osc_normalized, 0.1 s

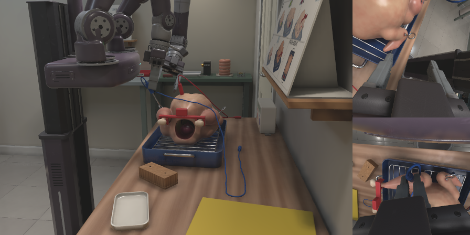R 219 -99 1076, -19 -18 -96, -16 98 -16, 13. L 248 91 1043, -22 -67 -71, -91 -12 39, 70. Base. Camera 362 -1220 1283, -5 96 -27, 100 5 -2

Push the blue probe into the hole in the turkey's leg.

[-0.001, -0.006, -0.012, 0.000, 0.000, 0.000, 1.00, 0.000, 0.000, 0.000, 0.000, 0.000, 0.000, -0.50, 0.000, 0.000, 0.000]
